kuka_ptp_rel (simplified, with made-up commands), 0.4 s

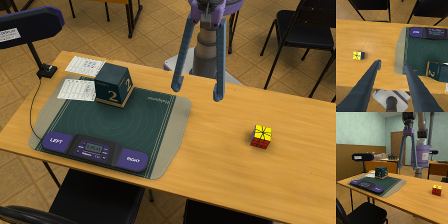R joints 50 47 97 1 34 3, 516 -568 174, 2 -1 -100, -81 -59 -1, 110. Torso joints 299. Camera 947 -1011 846, -48 36 -80, 59 81 1

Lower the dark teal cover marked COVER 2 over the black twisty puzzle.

PTP_REL {A1 7.30, A2 -0.73, A3 1.00, A4 0.09, A5 0.01, A6 -7.11}
GRIP(118.6)
